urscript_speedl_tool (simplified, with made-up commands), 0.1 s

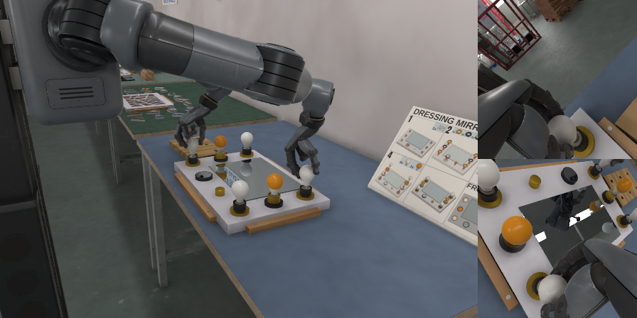R 194 399 940, 35 91 -23, -66 41 63, 35, tips 17 17 124, 26 70 125, 6 68 124, -13 41 60. L -155 395 1175, 3 100 2, 97 -4 25, 37, tips 17 -19 123, 26 -73 125, 6 -71 124, -14 -43 56. Base. Camera 507, 0 36 93, 100 -1 0

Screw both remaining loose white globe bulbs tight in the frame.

right: speedl(in_tool([-0.007, -0.001, 0.002, 0.15, 0.80, 1.89]), a=5)
right: rq_move(199)
right: set_thumb([0.000, 0.000, 0.000])
right: set_index([0.000, 0.000, 0.000])
right: set_middle([0.000, 0.000, 0.000])
right: set_ring([0.000, 0.005, -0.010])
left: speedl(in_tool([0.000, 0.000, 0.000, -0.02, -0.11, 2.00]), a=5)
left: rq_move(198)
left: set_thumb([0.000, 0.000, 0.000])
left: set_index([0.000, 0.000, 0.000])
left: set_middle([0.000, 0.000, 0.000])
left: set_ring([0.000, 0.000, 0.000])
set_base([0.000, 0.000, 0.00])
